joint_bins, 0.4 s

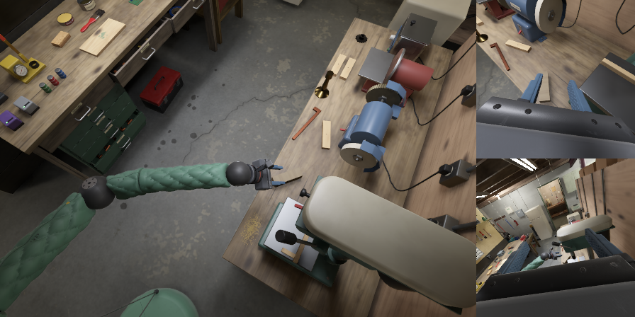R joints 20 80 64 140 84 -93 -130, 340 -498 810, 100 -5 -7, -6 -99 -15, 110. L joints 73 0 -77 68 -123 42 3, 944 -369 236, 47 -65 -59, -87 -47 -17, 50. Torso joints 811. Camera 569 -369 1204, 36 17 -92, 39 -92 -2

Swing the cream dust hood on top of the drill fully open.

128 128 128 128 128 128 128 255 143 139 132 156 144 135 101 116 128
